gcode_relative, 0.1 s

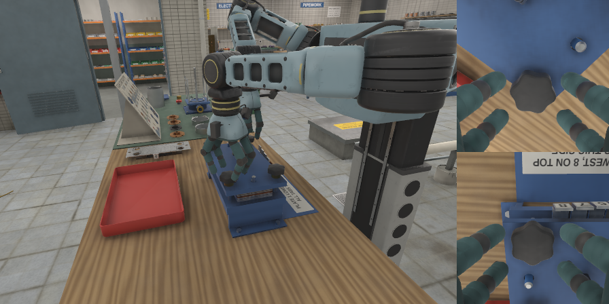R 348 -108 1006, 0 0 -100, 0 100 0, 44, tips 19 -30 131, 19 30 131, -19 30 131, -19 -30 131. L 470 106 1005, -1 0 -100, -64 77 1, 43, tips 19 30 131, 19 -29 131, -19 -29 131, -19 29 131. Base. Camera 603 631 1291, -23 -88 -41, -96 26 -3

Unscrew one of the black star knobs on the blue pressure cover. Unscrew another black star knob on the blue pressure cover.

T1 G91 G1 X0.0 Y0.0 Z-1.0 A0.0 B0.0 C0.0 S20.7
T1 M100 (thumb) 0.0 3.4 0.0
T1 M100 (index) 0.0 -3.4 0.0
T1 M100 (middle) 0.0 -3.4 0.0
T1 M100 (ring) 0.0 3.0 0.0
T2 G91 G1 X-0.3 Y-0.2 Z-0.5 A0.0 B0.0 C0.0 S22.7
T2 M100 (thumb) 0.0 -3.4 0.0
T2 M100 (index) 0.0 3.3 0.0
T2 M100 (middle) 0.0 3.3 0.0
T2 M100 (ring) 0.0 -3.0 0.0
